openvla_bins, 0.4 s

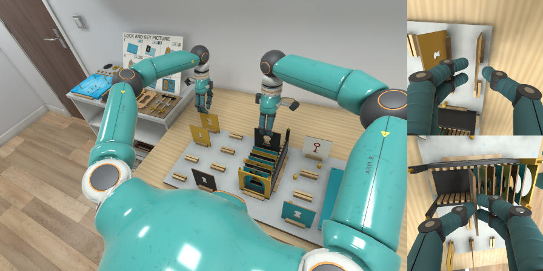R 216 -17 794, 11 76 64, -48 61 -63, 0, tips 0 -7 145, 12 7 146, -12 7 146. L 11 -118 1024, 11 76 64, 49 -60 63, 18, tips 0 18 146, 12 -17 147, -12 -17 146. Base. Camera 798, -16 -69 -71

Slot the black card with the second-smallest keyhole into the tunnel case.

129 131 130 128 128 128 0 128 128 128 128 128 128 128 128 128 128 130 131 128 128 128 36 128 128 128 128 128 128 128 128 128 128 128 128
